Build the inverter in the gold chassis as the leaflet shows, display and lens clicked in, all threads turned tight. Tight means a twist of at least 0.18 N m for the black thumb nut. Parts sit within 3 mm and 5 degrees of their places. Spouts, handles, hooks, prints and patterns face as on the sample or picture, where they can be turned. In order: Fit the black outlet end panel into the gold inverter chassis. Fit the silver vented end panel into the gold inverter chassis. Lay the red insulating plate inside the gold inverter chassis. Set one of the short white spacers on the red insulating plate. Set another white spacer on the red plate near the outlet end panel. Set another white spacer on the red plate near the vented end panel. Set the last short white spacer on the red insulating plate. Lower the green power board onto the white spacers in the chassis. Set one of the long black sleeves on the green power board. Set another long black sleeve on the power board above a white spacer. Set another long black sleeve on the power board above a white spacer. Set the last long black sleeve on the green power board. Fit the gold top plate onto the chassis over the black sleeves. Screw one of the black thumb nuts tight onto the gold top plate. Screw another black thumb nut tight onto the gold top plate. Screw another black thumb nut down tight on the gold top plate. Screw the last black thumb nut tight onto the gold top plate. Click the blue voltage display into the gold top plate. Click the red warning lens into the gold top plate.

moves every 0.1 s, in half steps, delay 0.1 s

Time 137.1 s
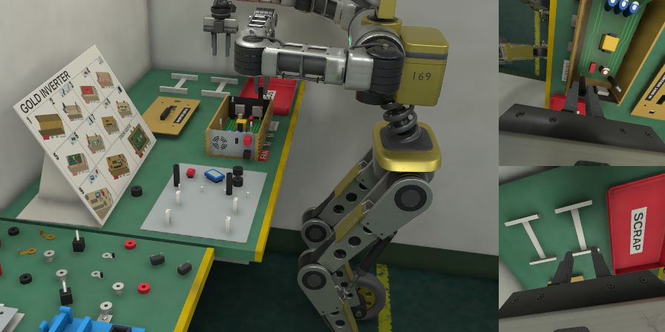C528 R480639720500600499599499484033e551591729 L514646644499600500401499516014e507595572

L500554500
L500544500
L500526500
L500512500
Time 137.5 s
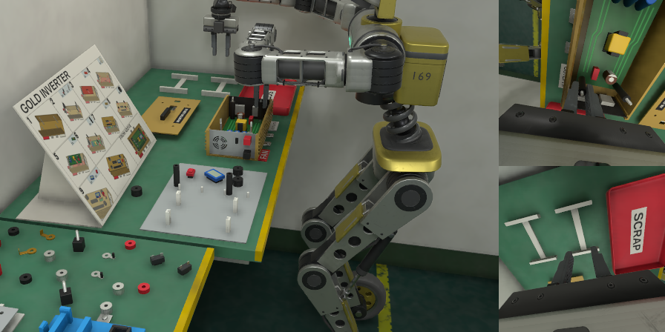C528 R480639720500600499599499484033e551591729 L514656644499600500401499516014e507599572

L500504500
hold
hold
L500502500500500500510
hold
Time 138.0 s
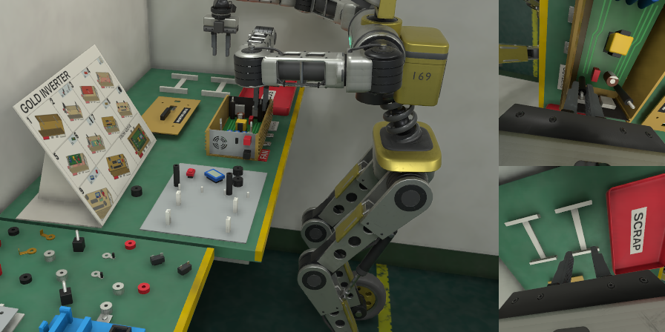C528 R480639720500600499599499484033e551591729 L514656644499600500401499516023e507600572

L500500500
hold
L500490500
L500476500
